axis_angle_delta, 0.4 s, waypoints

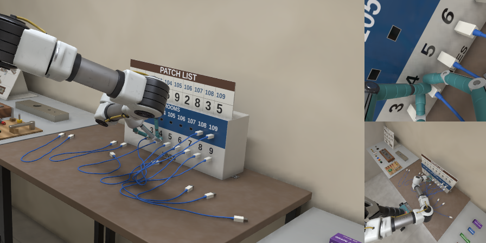R 723 -38 76, 76 -1 -65, -65 1 -76, 3, tips 0 4 192, 10 -3 197, -10 -3 197. Base. Camera -512 -1253 646, 72 64 -28, 68 -73 7

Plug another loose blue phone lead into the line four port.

position: -0.5 0.1 -0.2; rotation: 0.03 0.94 0.35 0.2; gripper: 1.5; thumb: 0.0 0.2 -0.1; index: -2.3 -0.7 -1.0; middle: 2.3 -0.6 -1.0
